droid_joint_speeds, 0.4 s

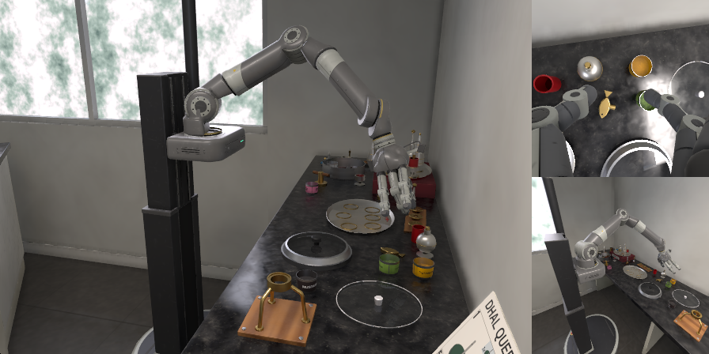R joints -17 55 -46 88 48 36 39, 777 -192 171, 41 -21 -89, -19 -97 14, 63, tips 0 -44 176, 30 125 157, 0 43 178, -30 122 160. Torso joints 918. Base. Camera 764 -1422 604, -30 91 -29, 95 31 -1

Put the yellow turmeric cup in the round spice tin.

[0.56, 0.41, 0.16, -0.79, -0.29, 0.44, -0.37, 0.58, 0.000, 0.000, 0.000, 0.000, 0.000, 0.000, 0.000, 0.000, 0.000, 0.000, 0.000, 0.000, 0.000, 0.000, 0.000, 0.000]
